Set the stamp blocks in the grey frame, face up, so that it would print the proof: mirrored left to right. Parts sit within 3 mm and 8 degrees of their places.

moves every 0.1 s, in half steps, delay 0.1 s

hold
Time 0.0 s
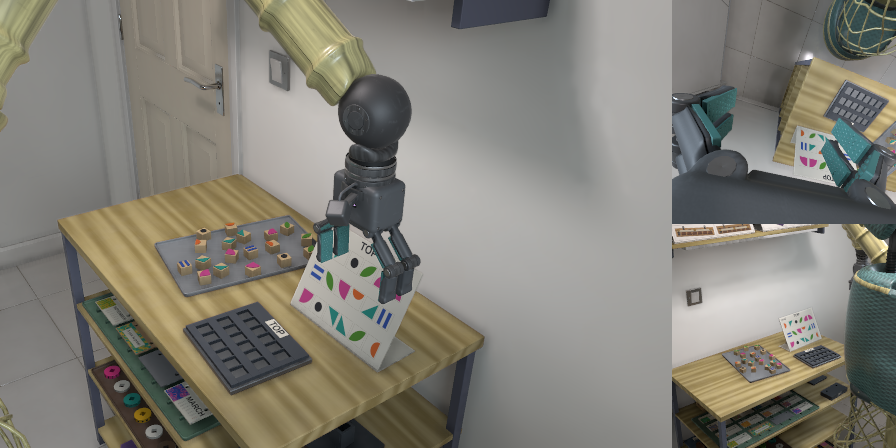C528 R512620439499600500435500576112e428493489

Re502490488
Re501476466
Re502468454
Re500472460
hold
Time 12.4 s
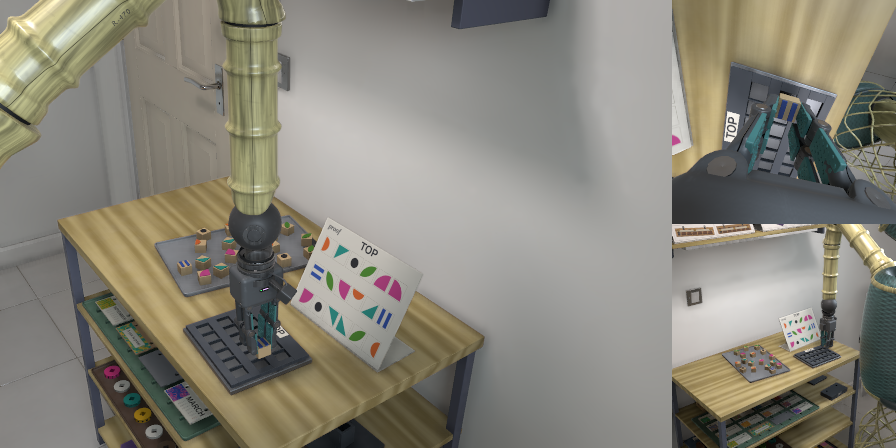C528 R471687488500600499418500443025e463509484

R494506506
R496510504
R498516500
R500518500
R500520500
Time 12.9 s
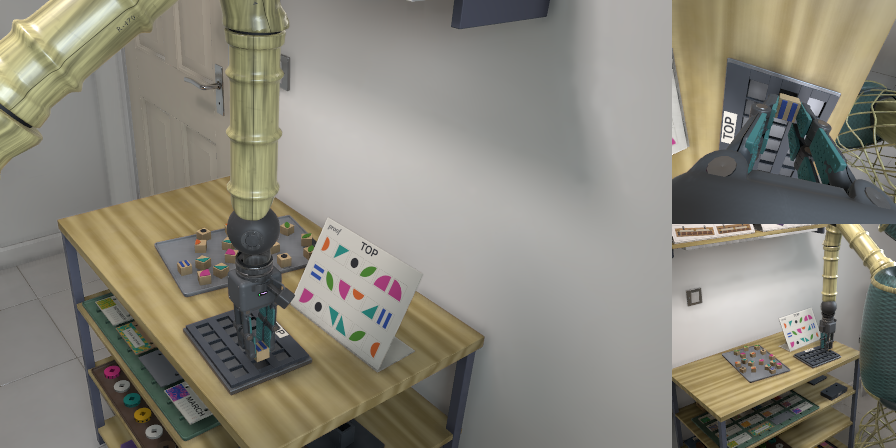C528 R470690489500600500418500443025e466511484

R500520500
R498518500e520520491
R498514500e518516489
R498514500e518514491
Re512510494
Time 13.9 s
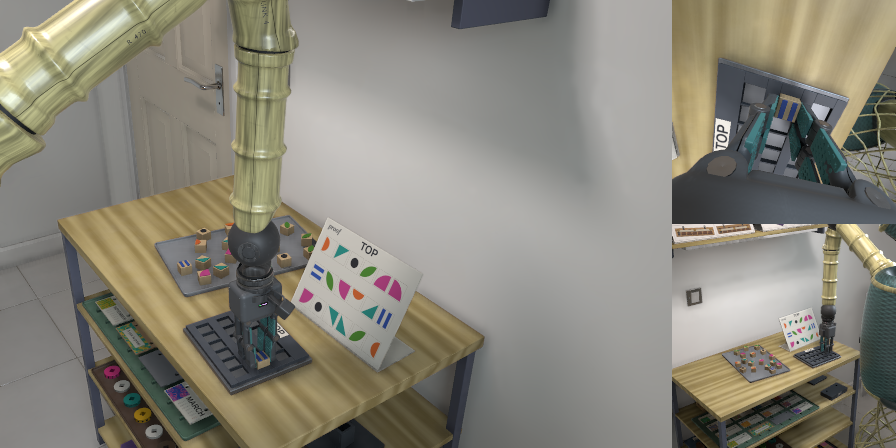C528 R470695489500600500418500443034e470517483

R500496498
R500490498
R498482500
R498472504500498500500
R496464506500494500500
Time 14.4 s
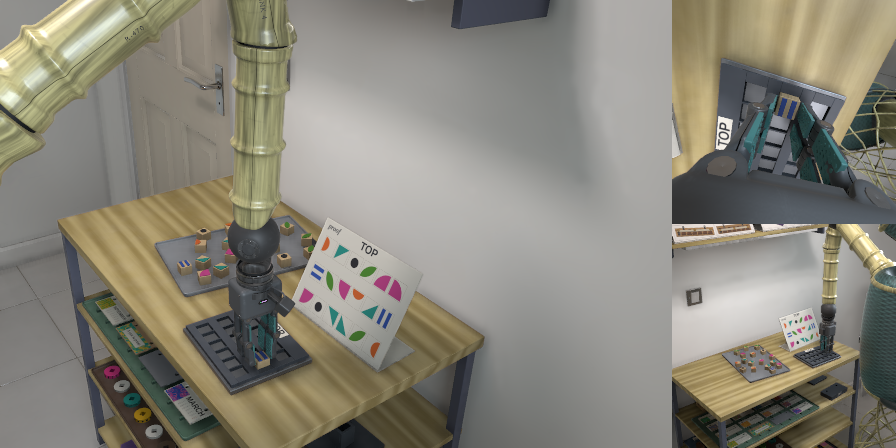C528 R470693489500600500418500443030e469515483

R491464516500480500500
R487470529500466500504
R486484541500454498500
R482494549500446500500
R480500551500440500500
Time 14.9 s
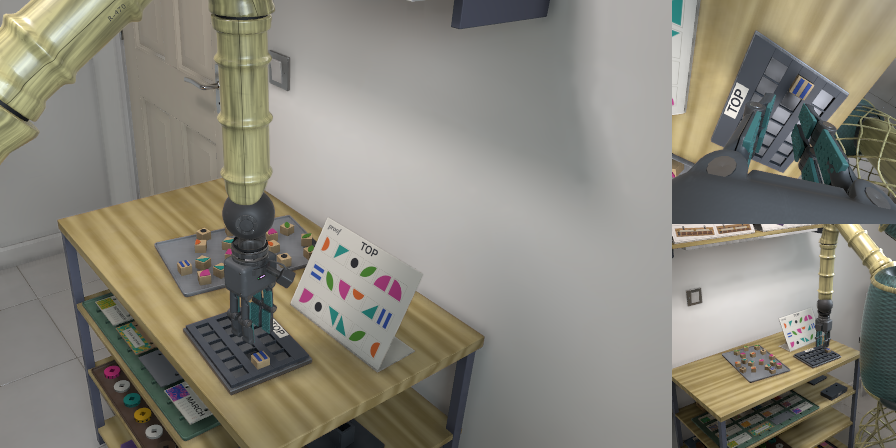C528 R467685496500600500438500422034e459508489

R478500551500438500500e460502550
R476498551500438500500e456502550
R476498557500434500500e454502548
R476500557500436498500e458504544
R480500551500440498500e461504537
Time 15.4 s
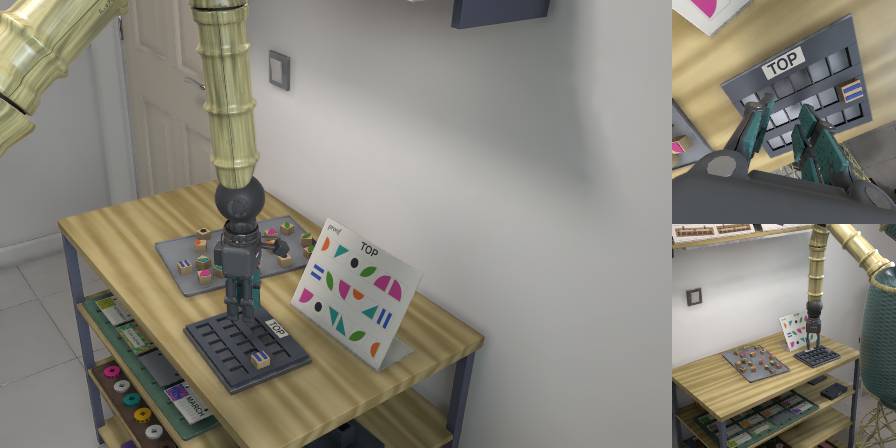C528 R462685511500600500492500400034e447508502

R480498549500440500500e461504535
R480498551500438500500e459504534
R478498553500438500500e459504534
R478500551500440500500e459506534
R478500551500440500500e457506532
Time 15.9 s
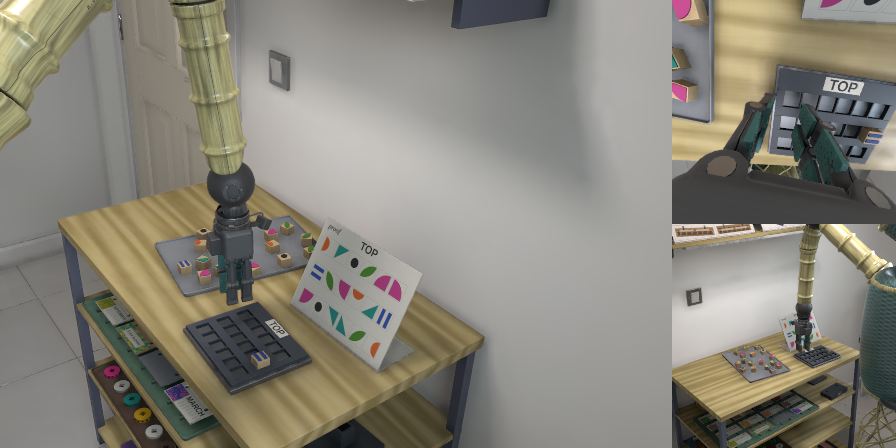C528 R456685525500600500549500413034e435510513

R478500551500440500500e459506530
R480498553500440500500e459506528
R480498551500438500500e457508528
R478500551500440500500e461508525
R478500551502440500500e463508523
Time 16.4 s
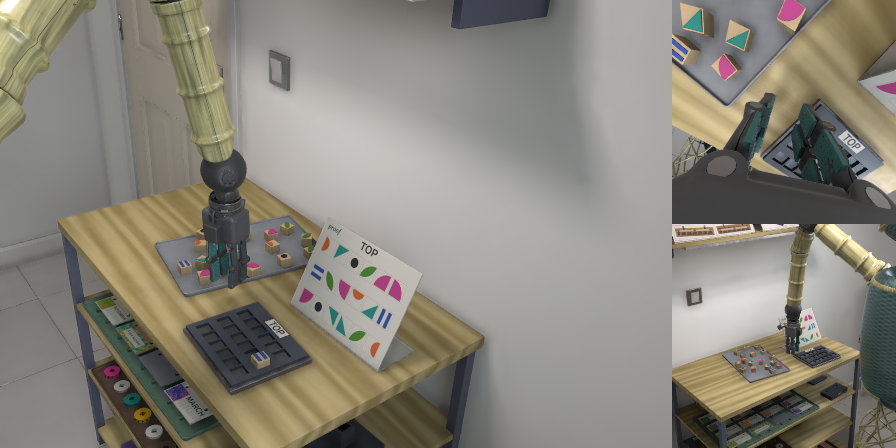C528 R450685539500600500589500455034e423512521

R478500551502438500500e463508521
R480498551500438500500e461510523
R480498551500440500500e459510524
R478498551500440500500e461512522
R478500553500438500500e463512519
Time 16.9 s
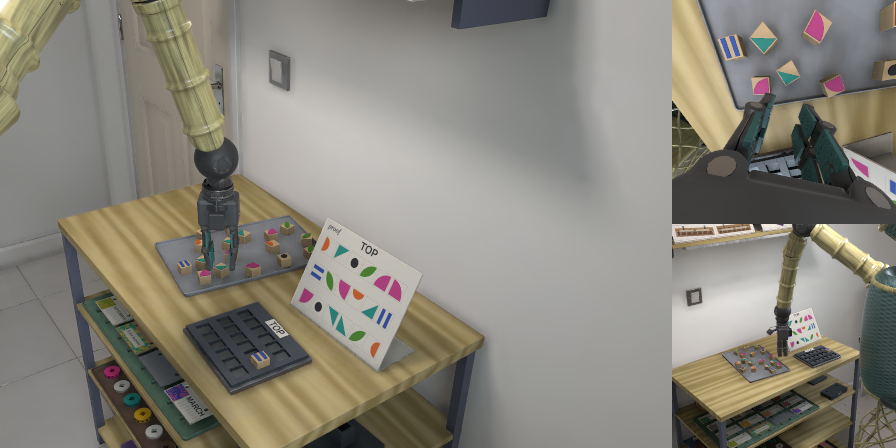C528 R444685553500600500599500511034e411514528

R480500551500438498500e469512517
R480500551500440498500e469512515
R478498551502440500500e472512513
R478498549500440500500e473512515
R480498551500440500500e480512513
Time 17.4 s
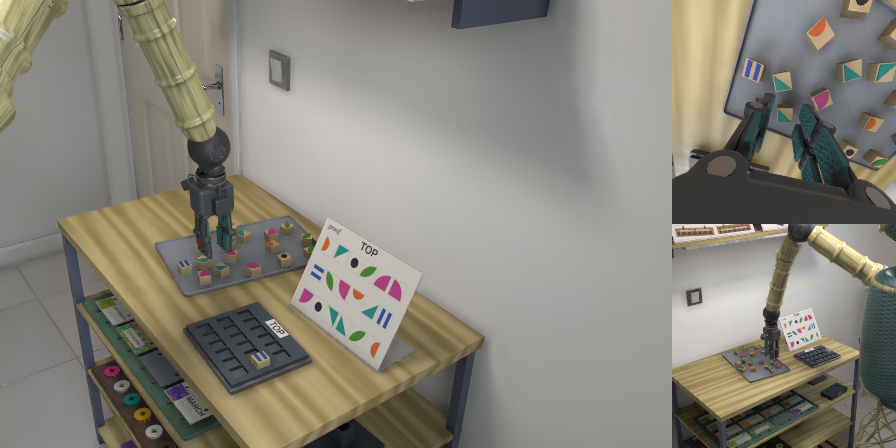C528 R439685567500600500576500565034e401518533

R480500551500440500500e480514513
R480502551500440500500e480514513
R478500551500440500500e478514513
R478500551502440500500e478516513
R480504545502446500500e490516510
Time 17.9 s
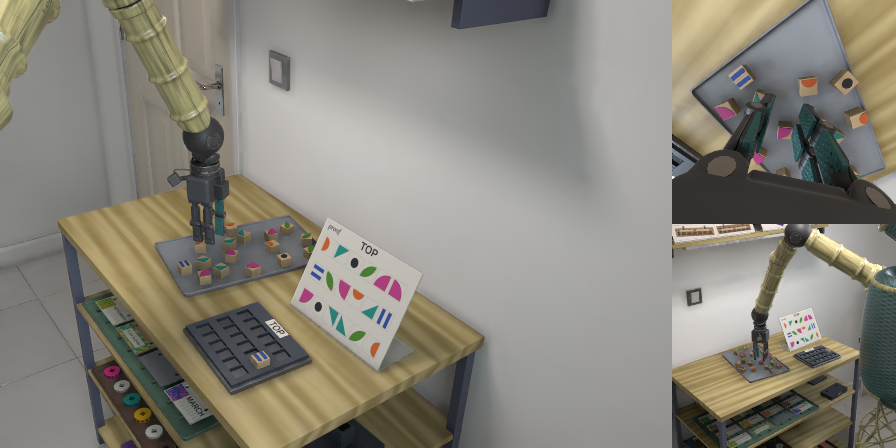C528 R433685581500600500528500596034e395522537

R483508539500452500500e494518510
R489512530500464500500e488520512
R493512522500476500500
R494512512502486498500
R498512504502494500500
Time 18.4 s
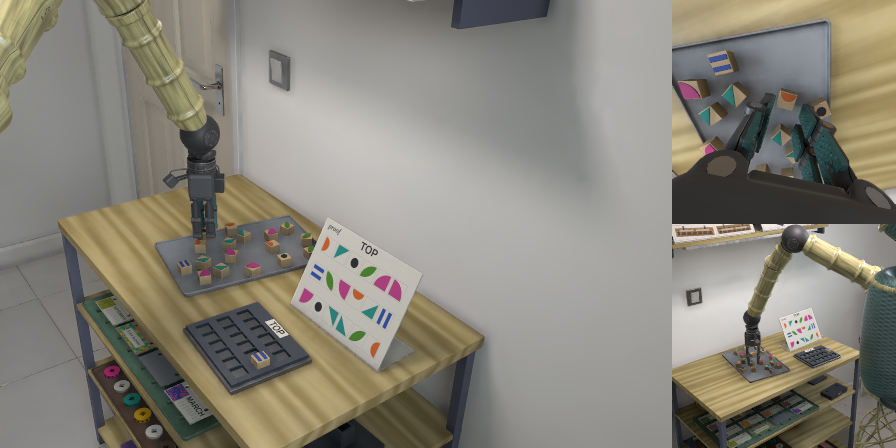C528 R430688590500600500492500600034e391527541

R500508500
R500506500500500500500
hold
hold
hold
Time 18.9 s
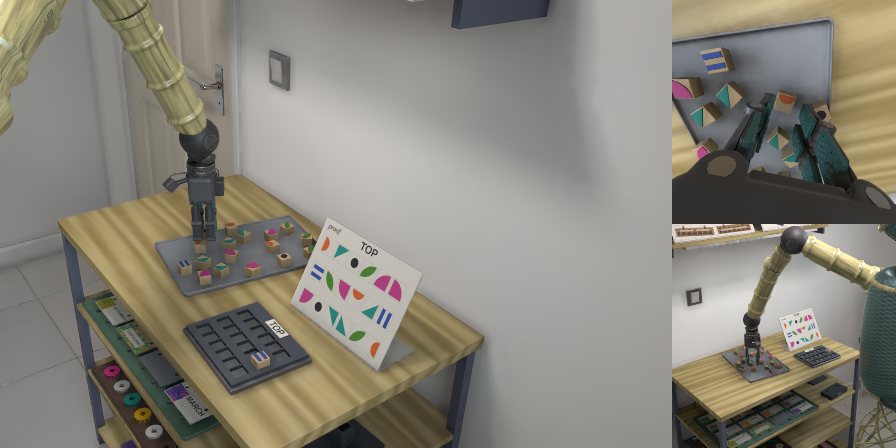C528 R429690590500600500491500600034e392529541

hold
R502508498500502500500
R502518496500504500500
R502524496
R502524498
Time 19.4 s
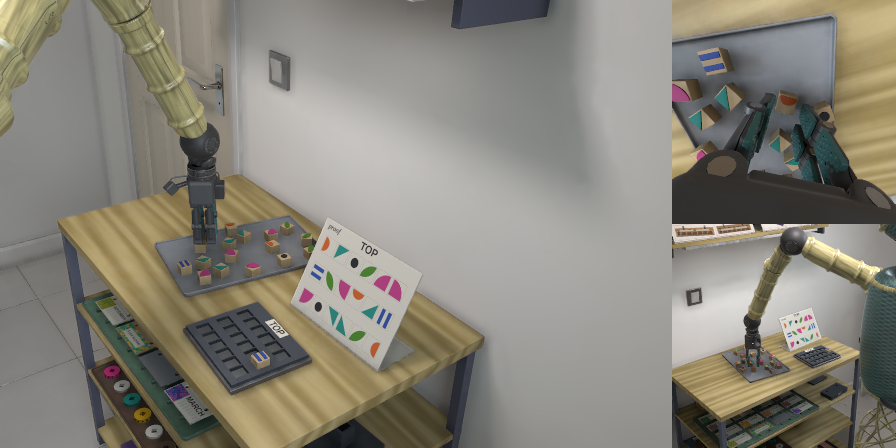C528 R430693590500600500492500600034e393530542

R500520500
R500514500
hold
hold
R500500500500500500481
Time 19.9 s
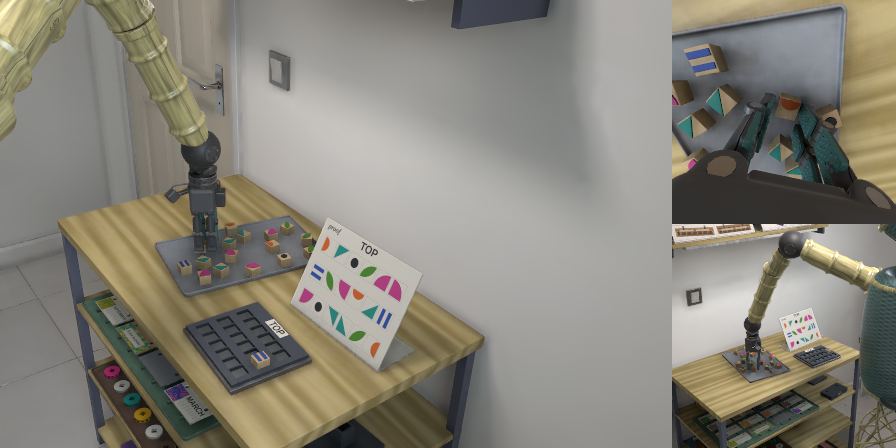C528 R430697590500600500492500600034e394534543

hold
hold
hold
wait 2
R498490500
R498478500
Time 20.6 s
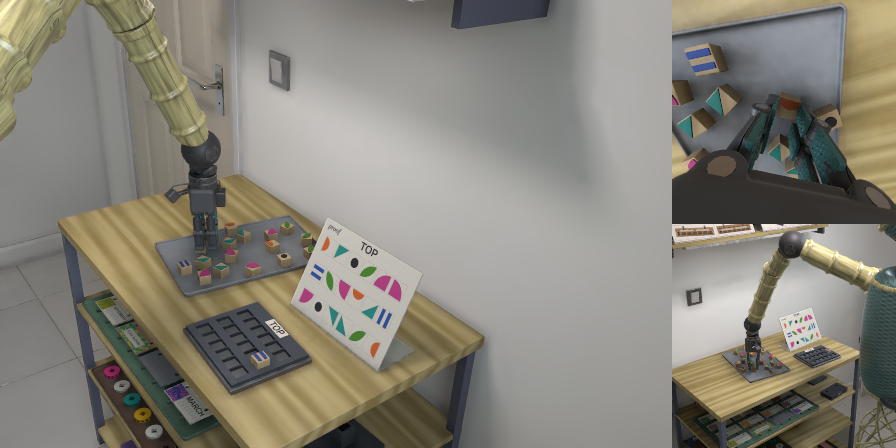C528 R430697590500600500492500600025e394534543

R500464498500502500500
R502456496500504500500
R506454490500512500500
R509456482500524500500
R515468467500540500500
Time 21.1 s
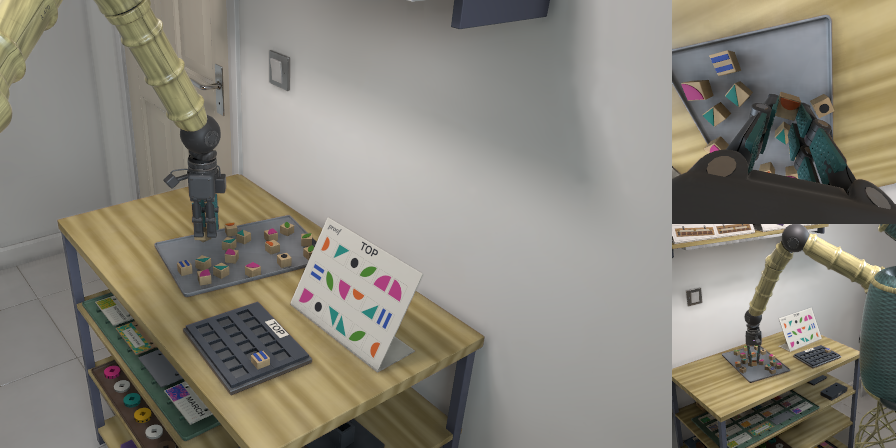C528 R431686588500600501499499600025e392526540

R520482459500552500500
R524494453498558502500
R526498453498562502500
R526500451500562500500
R524500451500562500500
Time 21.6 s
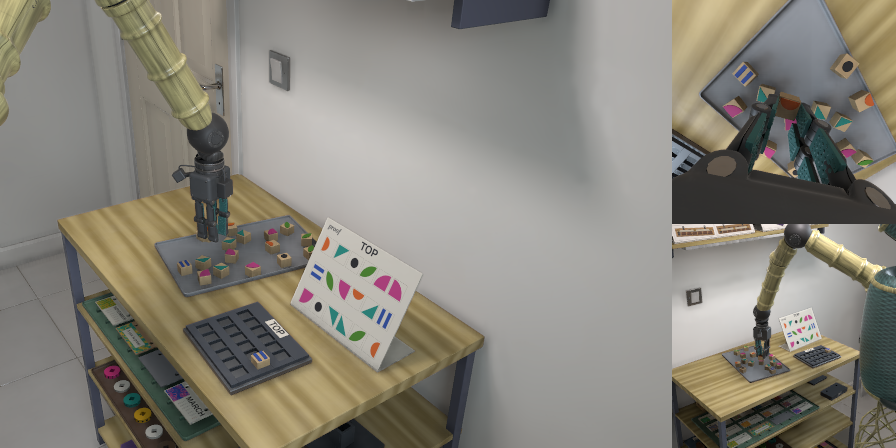C528 R437683576500600500550500587025e389522538

R524498451500560500500
R524500451498560500500e502496498
R526500451498562500500e502498498
R524500451500562500500e506498498
R524500449500560500500e526490491
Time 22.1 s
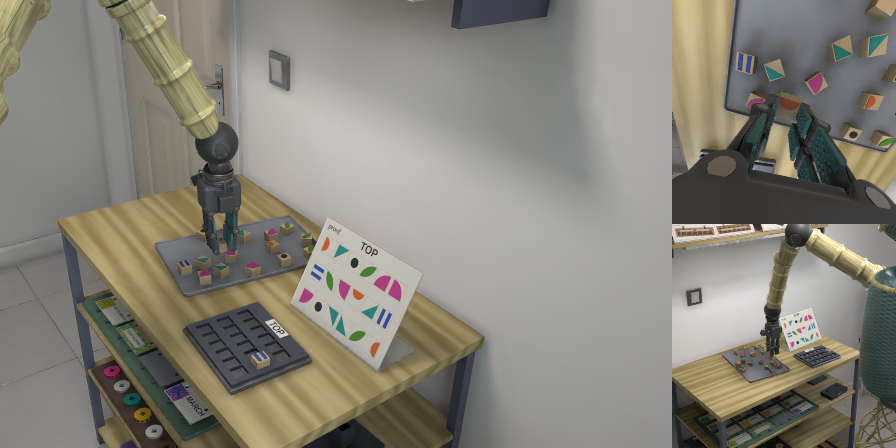C528 R444683563500600500590500544025e390521537

R524500451500560500500e530490491
R526500451500562500500e516498495
R526500451500562500500
R524500451498560500500
R524500451498560500500
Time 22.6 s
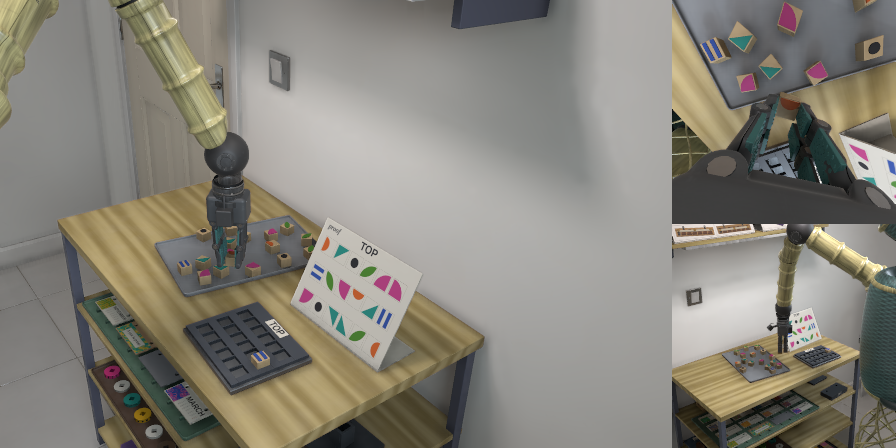C528 R451683549500600501599500486025e395519535

R524500451500562500500
R526500451500562500500
R526500451500562500500e516504499
R524498451500562498500e518502497
R524500451500560500500e514504501
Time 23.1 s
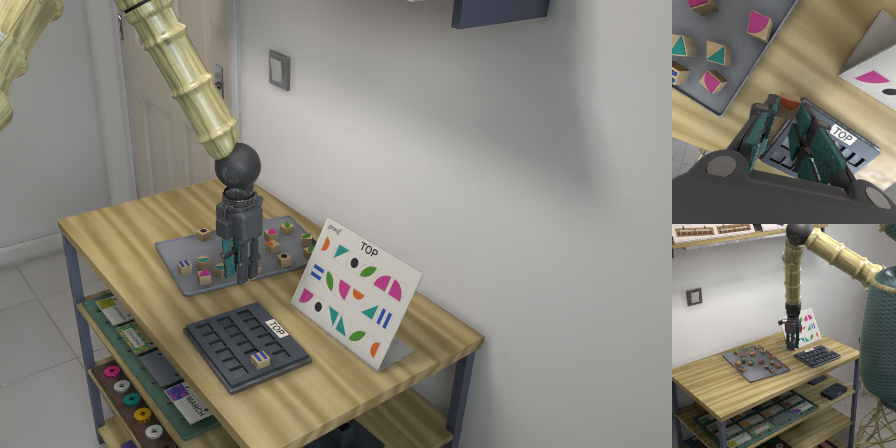C528 R458683536500600500574500433025e398521536

R524500451500560500500e516506501
R524500451498560500500
R524500451498562500500
R524500453500562500500
R524500451500560500500
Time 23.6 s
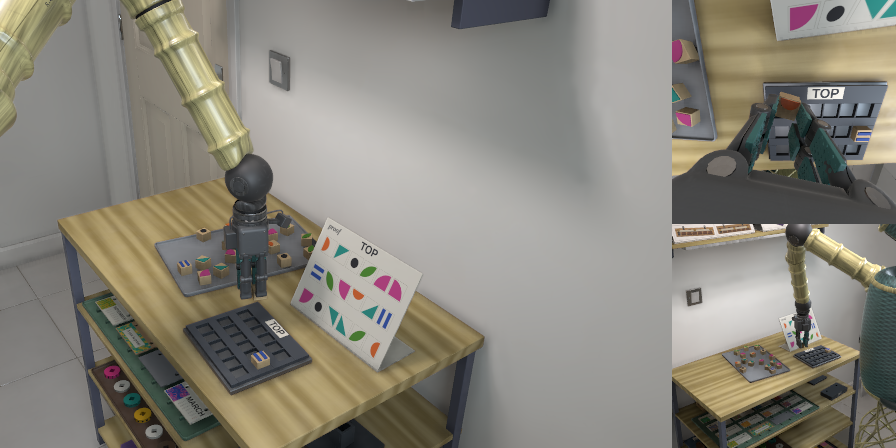C528 R465683522500600500524500403025e403522536

R526500451500560500500
R524500451500562500500
R524500451500560500500e534502493
R524500451500560498500e536502491
R524500451500562500500e534506493
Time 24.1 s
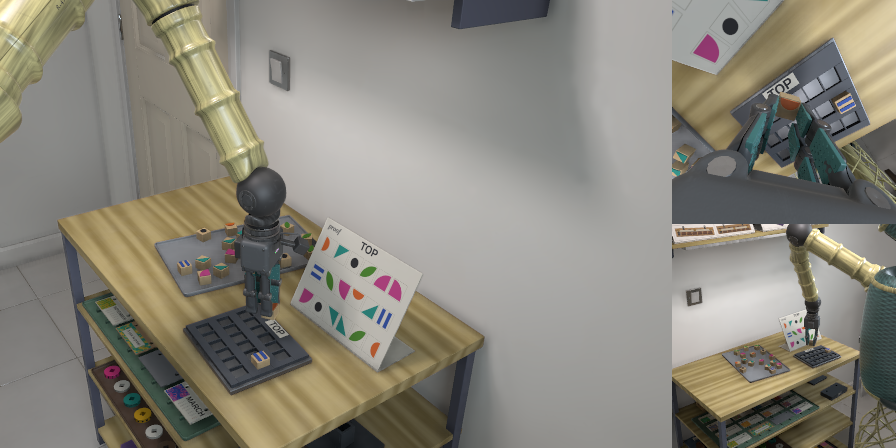C528 R472683509500600500466500406025e411524535

R524502453500560500500e532510493
R522504457498554500500
R519508463498546500500
R513510471500536500500
R509512480500526500500
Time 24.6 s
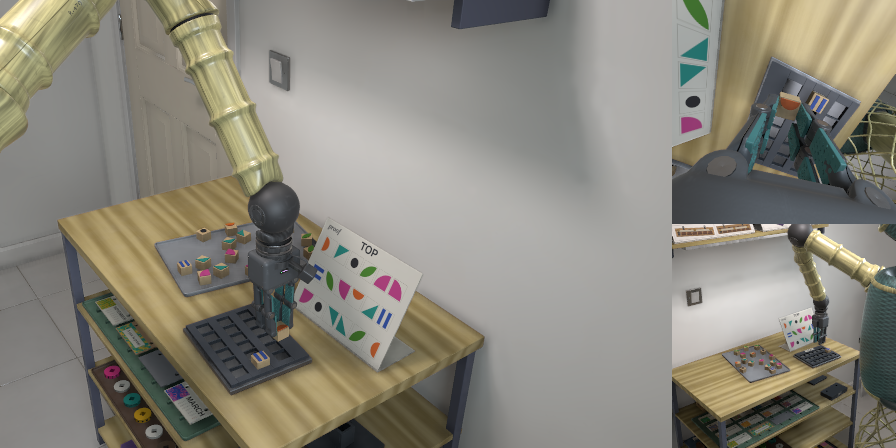C528 R478684497500600500424500435025e420527533

R506514488500514500500
R502512496500506498500
R500508500
R498504500500500500500
R498502500
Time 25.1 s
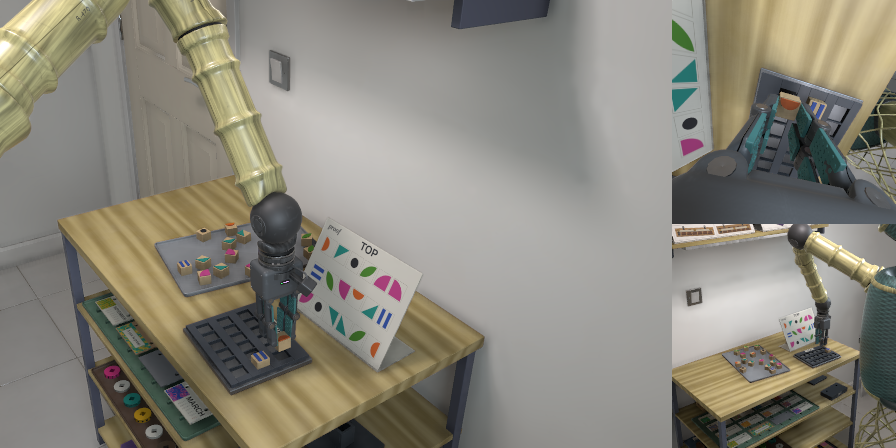C528 R479687495500600500418500443025e424529533

hold
R500500500
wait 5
R500506500
R500514500
R500518500
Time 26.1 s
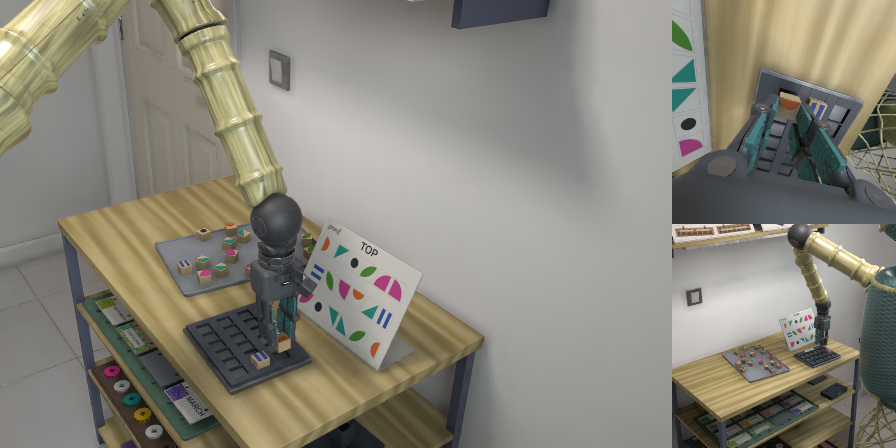C528 R479688495500600500418500443025e425530533

R500518500500502500500
R500516500
R500516500
R498514500
R498512500
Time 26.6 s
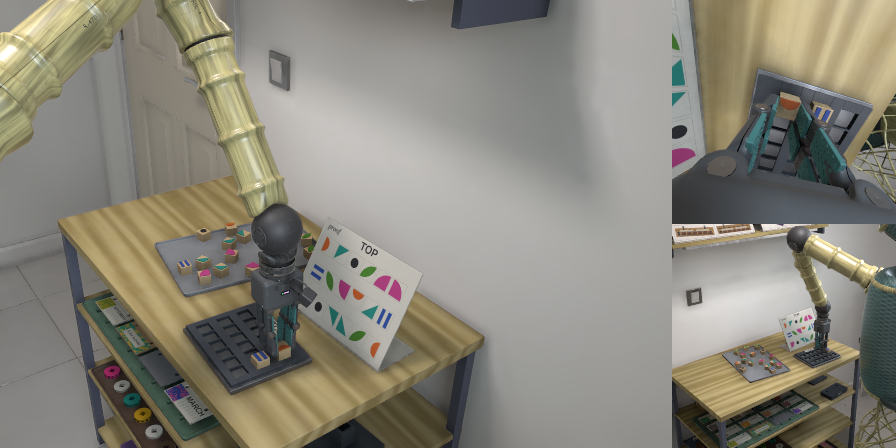C528 R479693495500600500418500443025e427534534

hold
hold
R498502500500500500510
R498502500500500500505
R500500500
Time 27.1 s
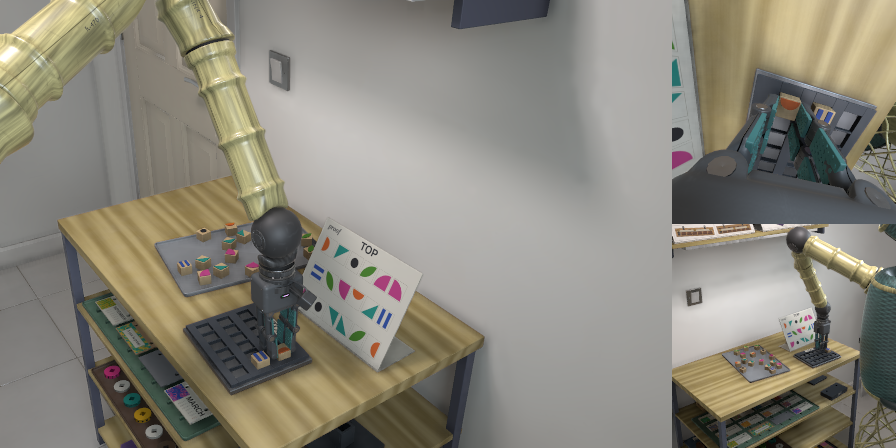C528 R479694495500600500418500443027e428535534

R500494500
R498488500
R498482498
R500468498
R500452502
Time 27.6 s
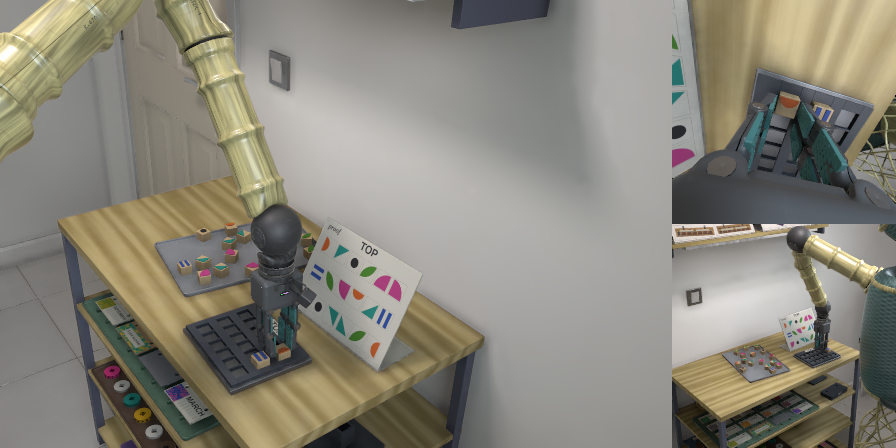C528 R479693495500600500418500443030e427533534

R496444506500496500500
R491442514500492500504
R479450535500484500500
R468460559500474500500
R461474580500464500500
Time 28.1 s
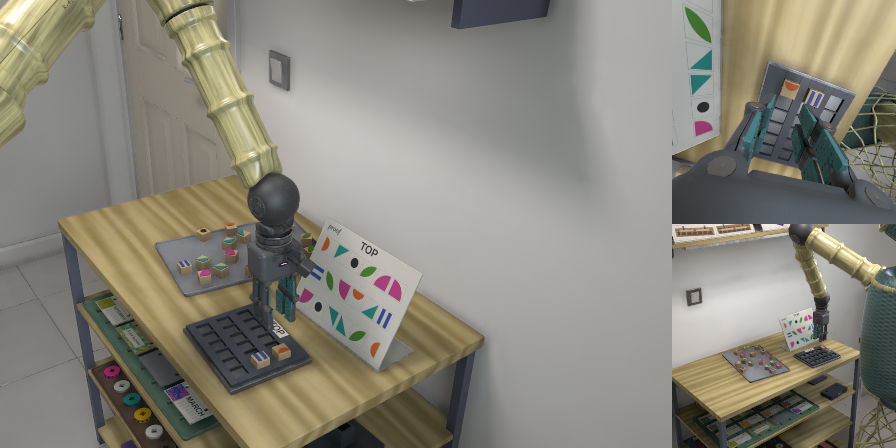C528 R477679499500600500422501438034e415523532

R461486592500458500500
R466496595500454500500e437502516
R474500595500454500500e468490501
R483500593500456500500e492484492
R491500592500456500500e488496500
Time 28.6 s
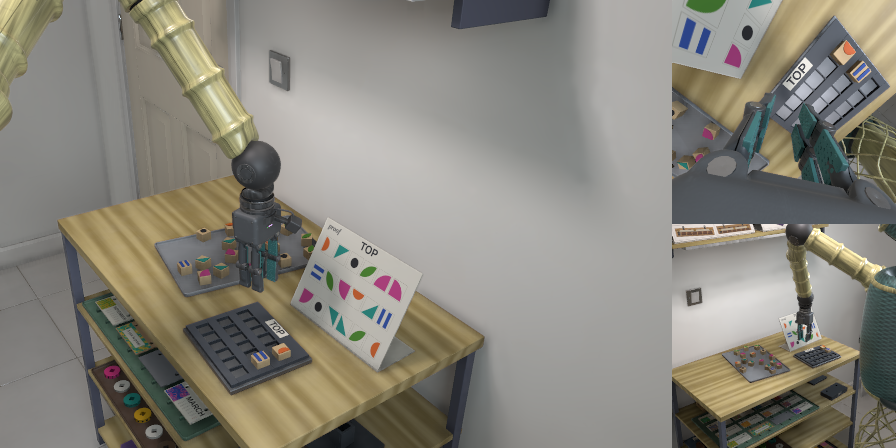C528 R468675523500600500452500413034e398520536

R497498592500454500500
R503498592502454500500
R513498592502454500500
R521500587500456500500
R529500587500456500500e516526511
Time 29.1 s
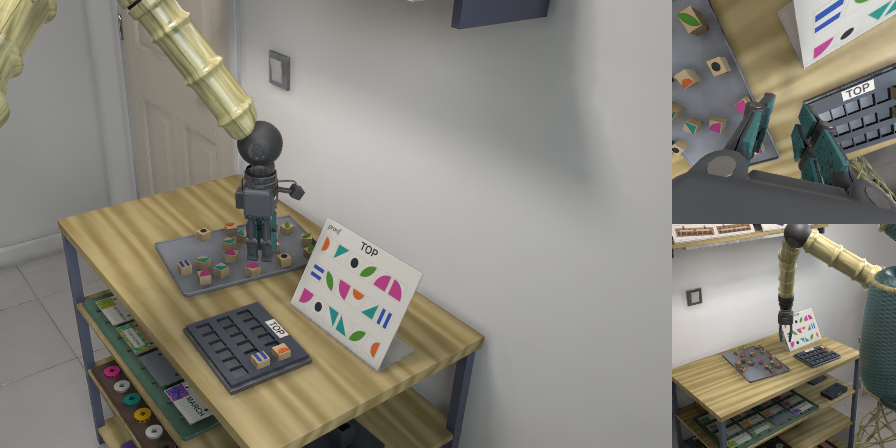C528 R468675549500600500493500400034e393523538

R537500589502456500500
R545506584502456500500
R551512582502456500500
R553522576502460500500
R550530564502466500500
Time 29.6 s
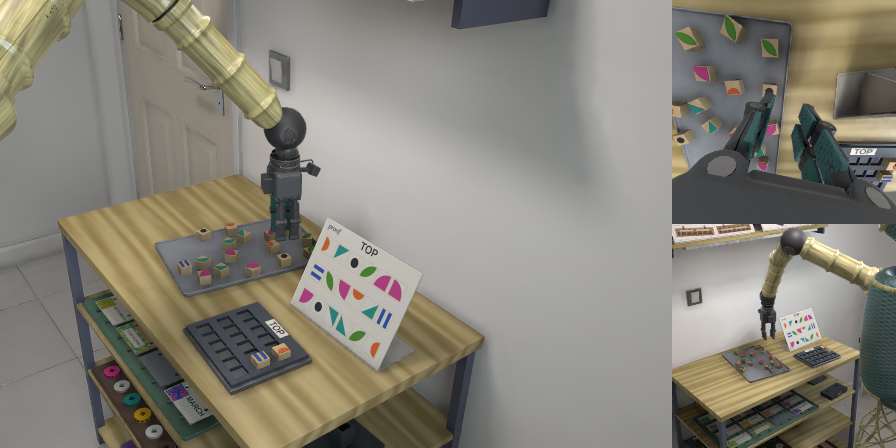C528 R479676572500600499535500406034e400533542

R540536547502474500500e546544506
R529538533502482498500e540538504
R517536519502490498500
R508532508
R502524502
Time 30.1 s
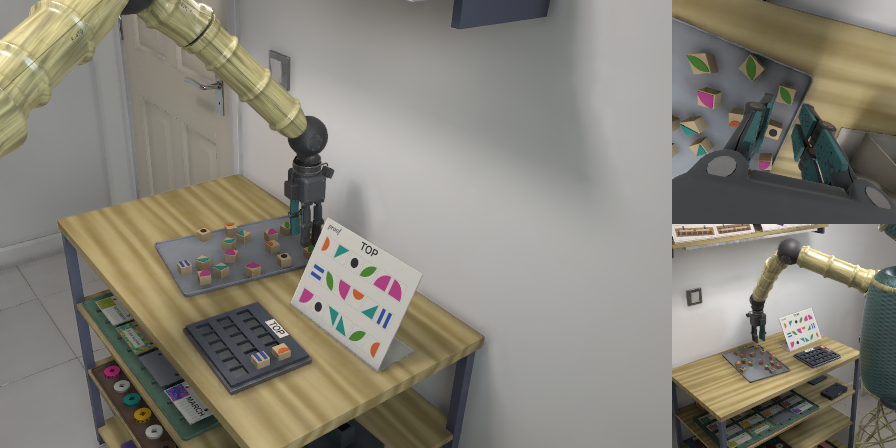C528 R489686584500600499555500417034e411545545

R500514500
R498506498500500500500
hold
hold
hold
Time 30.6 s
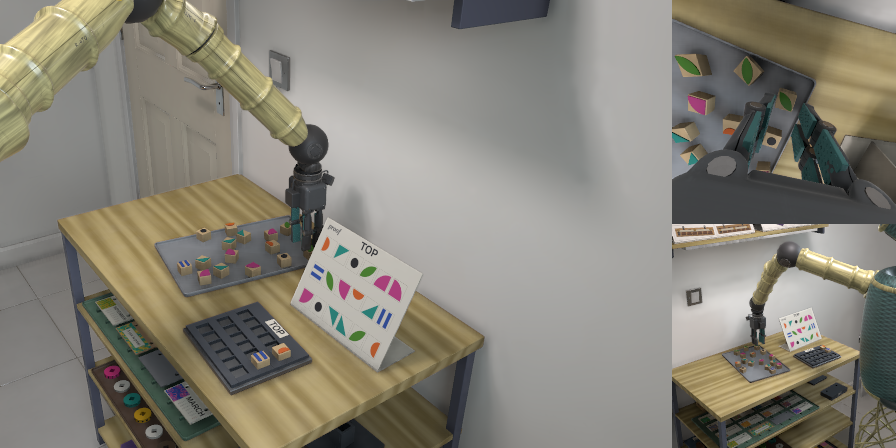C528 R489690585500600500556500417034e412548545

R498510500500498500500
R498520500
R498526500
R498524500
R498520500
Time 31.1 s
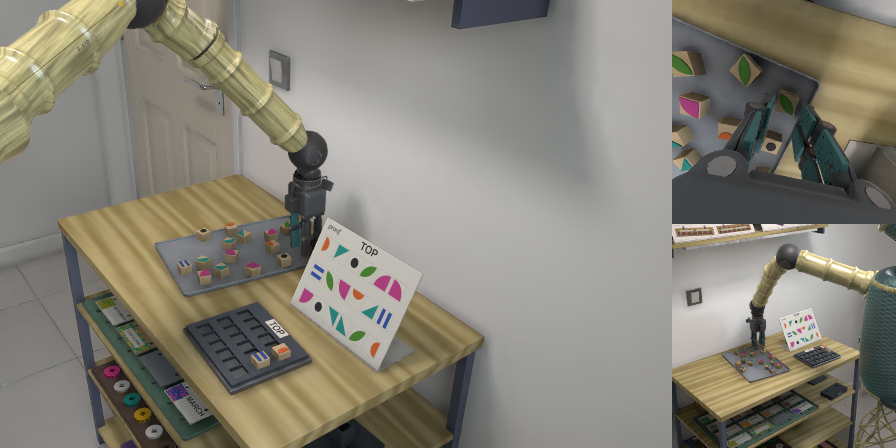C528 R489694585500600500556500417034e413551546

R500514500
R500508500
hold
hold
R500498500502500500481
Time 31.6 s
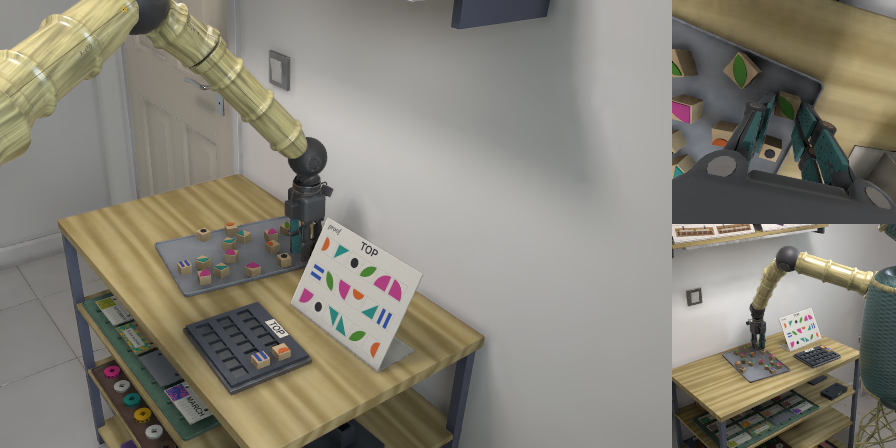C528 R489697585500600500556500417034e413553546

hold
hold
hold
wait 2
R498490500
R498478500
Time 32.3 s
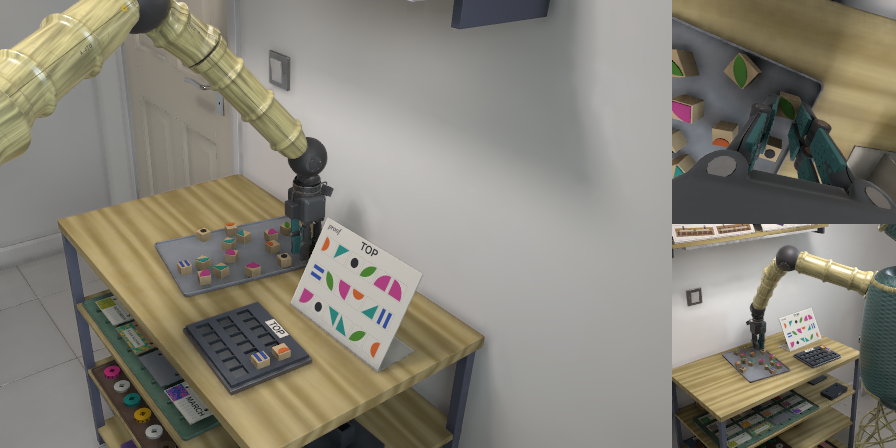C528 R489697585500600501556501417025e414553546

R498464500
R494456494498502500500
R481454483498510500500e476456491
R465456469500518500500
R444468448500530500500
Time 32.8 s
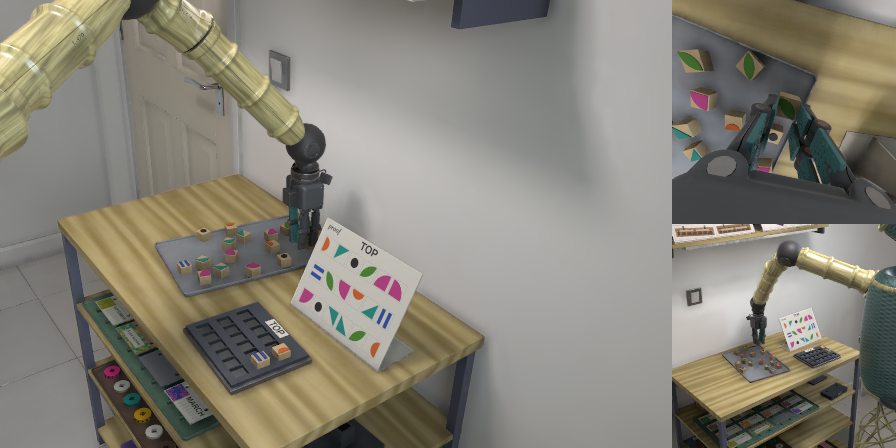C528 R487687583500600500554500416025e410545545

R429482431500540500500
R429492423498544502500
R435498416498548502500e458460490
R445502412498548502500
R452502408498548502500e493458480
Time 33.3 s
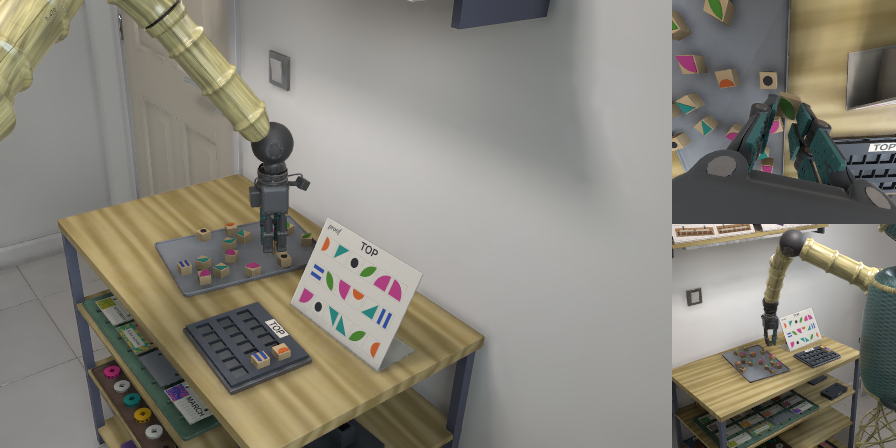C528 R470683565500600501520501402025e397532542

R459500410500548502500e523450469
R468500407500548502500e525458471
R476502403498548502500e523470477
R484500403498548500500e529474477
R494500402498548500500
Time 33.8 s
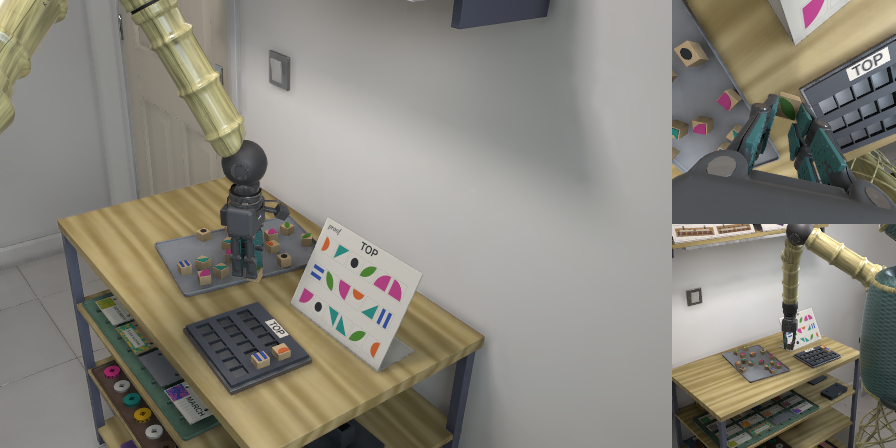C528 R460683539500600501474501404025e401520535

R502500398498548500500
R510502398500546502500e555486474
R518502395500546502500e563492474
R522504403498542500500
R525508415498538500500
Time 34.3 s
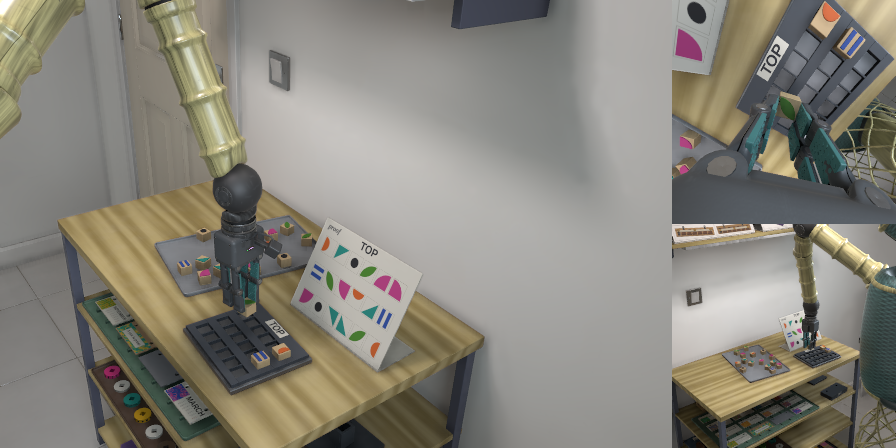C528 R461683511500600501434500425025e416515527

R520512435498528500500
R516512453500518500500
R511512476500510498500
R504510488
R500508496498502500500
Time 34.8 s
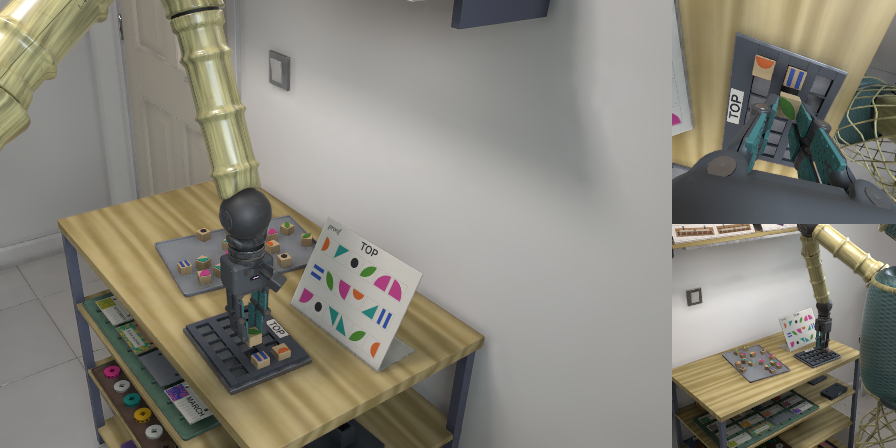C528 R466686495500600501418500442025e429517522

R500506500
R500502500500500500500
R500500500
hold
hold
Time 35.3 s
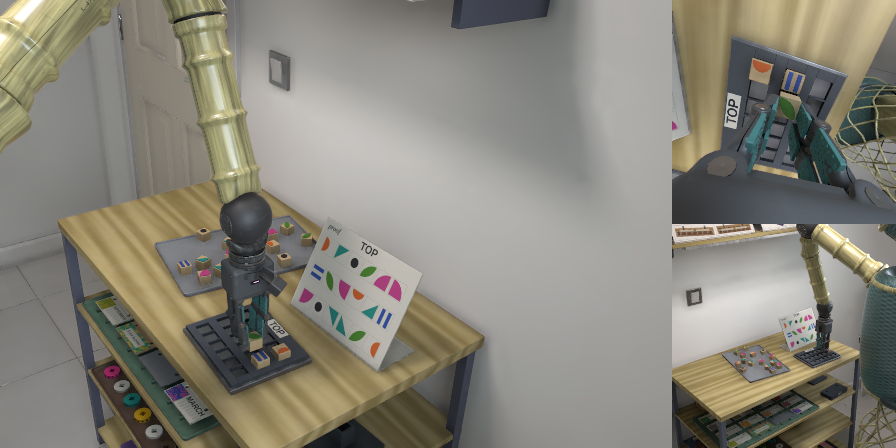C528 R466687495500600500418500443025e430518523

R498506502
R498514502
R500518502
R500516502
R498516500
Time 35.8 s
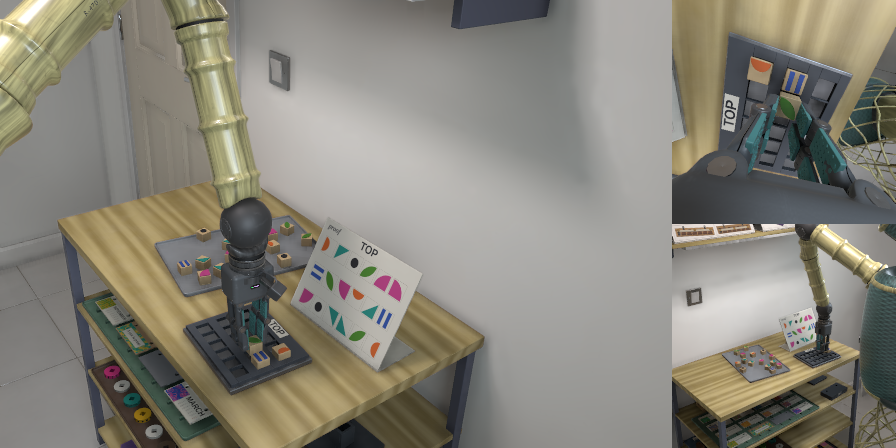C528 R466691495500600500418500443025e431521524

R498516500
R500514500
R500510500
R498506500
hold
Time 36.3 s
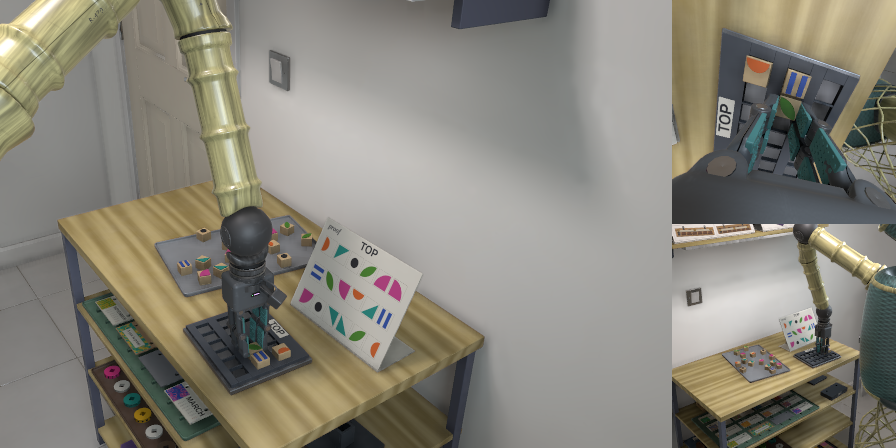C528 R466694495500600500418500443025e433525526

hold
hold
R500498500500500500510
R500498500500500500505
hold
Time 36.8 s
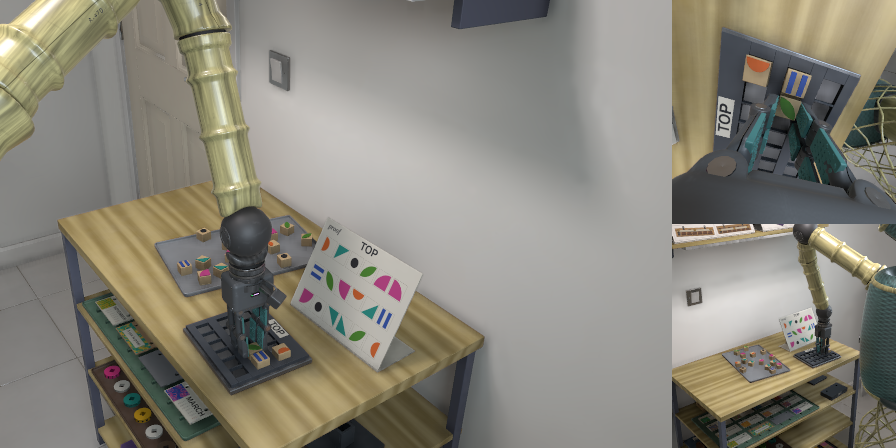C528 R466694495500600500418500443032e432525526

R500496500
R500490500
R498484500
R496472502500502500500
R496464510500506500500
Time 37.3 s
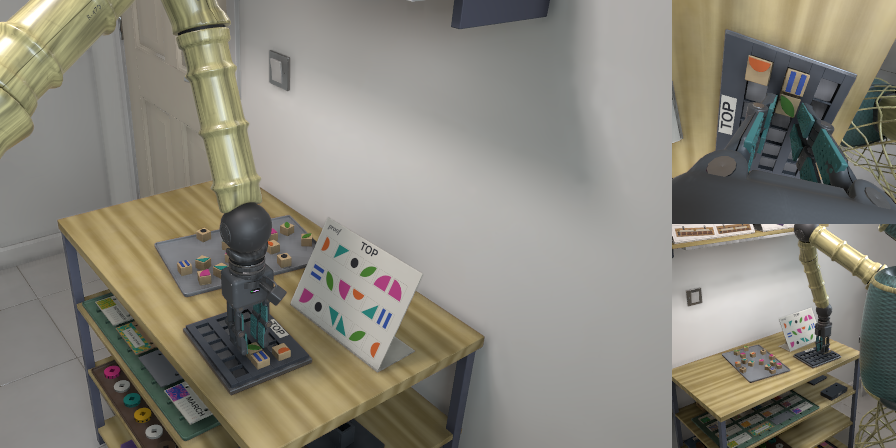C528 R466692495500600500418500443030e432523525

R491466530500514500500
R484474553500526500504
R477486573500536500500
R471496587500542500500
R470500593500548500500
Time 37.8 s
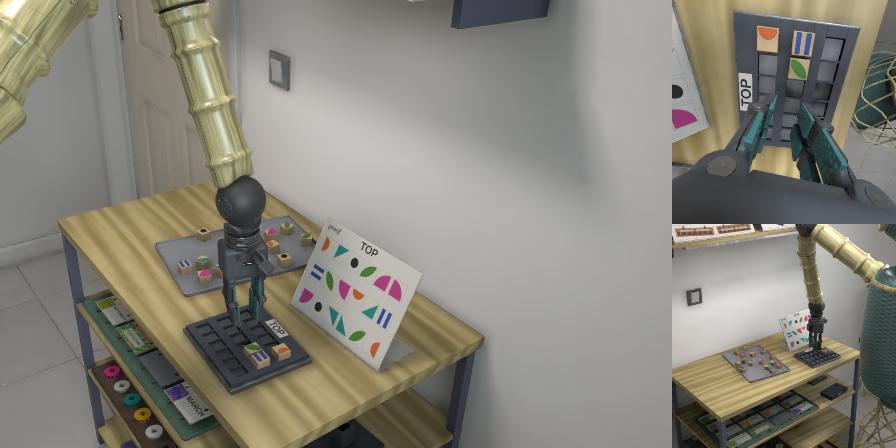C528 R462685509500600500407500463030e422515525

R470498595502548500500
R470498595502548500500
R470500593502548500500e425520529
R470500595502550502500e456506512
R472498595502550502500e474500503
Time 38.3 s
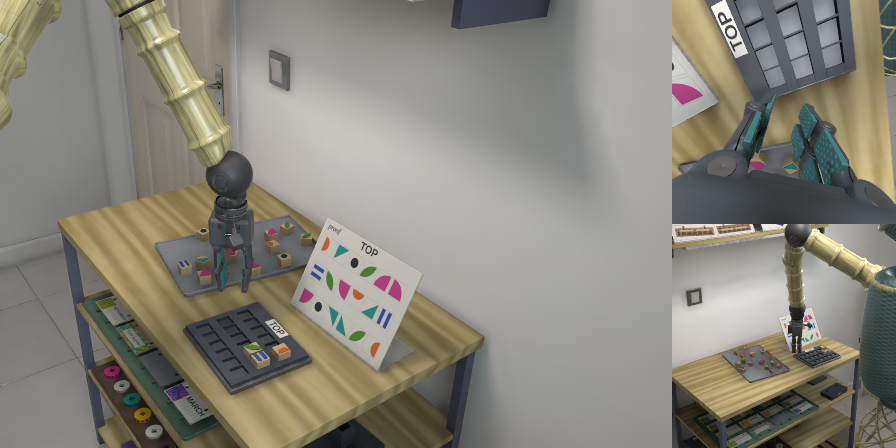C528 R454685535500600500400500508034e396522537

R470500595500548500500e476502505
R470500593500548500500e476506507
R473504583502544500500e482510509
R477508571502538500500e488514508
R484510555502530502500e500512506
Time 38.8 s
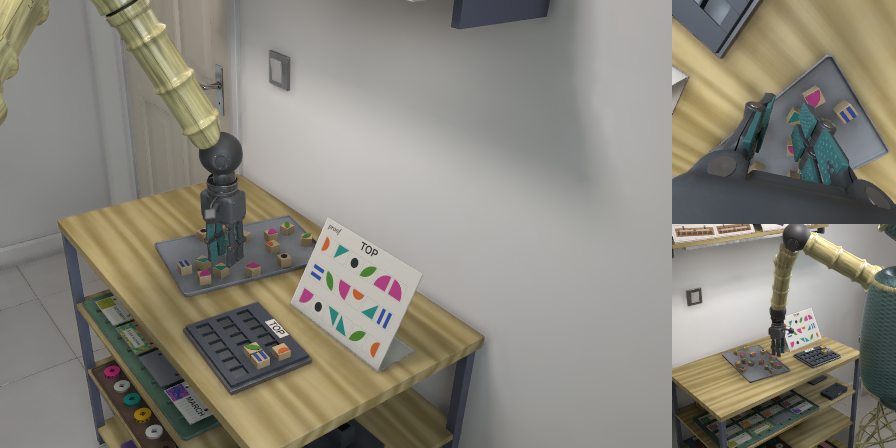C528 R446686559500600500413501549034e388524539

R489512538502520502500e508510504
R493512522502512500500e510508504
R496512510e508508504
R498508502500502500500e506506502
R500506500
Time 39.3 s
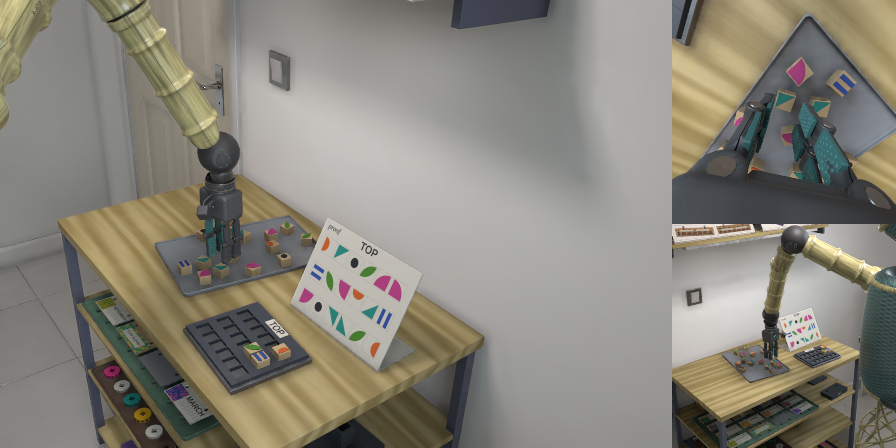C528 R444689567500600500421500561034e388528541

hold
hold
hold
R502508500
R504518500
R504524500
